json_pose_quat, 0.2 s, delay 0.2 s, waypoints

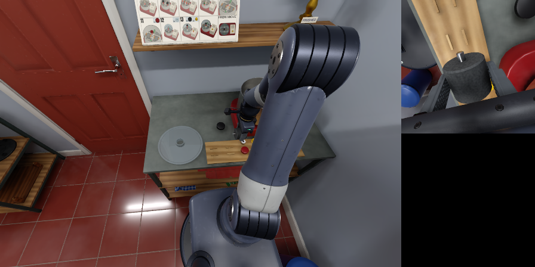R 424 -96 150, 0 1 -100, 100 -2 0, 57. Base. Camera 13 146 773, 57 -6 -82, -11 -99 0
{"arm": {"position": [0.424, -0.096, 0.150], "rotation": [0.003, -0.716, -0.699, -0.001], "gripper": 0.057}, "base": [0.000, 0.000, 0.000]}

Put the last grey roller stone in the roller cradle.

{"arm": {"position": [0.441, -0.127, 0.210], "rotation": [0.003, -0.712, -0.702, 0.006], "gripper": 0.046}, "base": [0.000, -0.001, 0.000]}
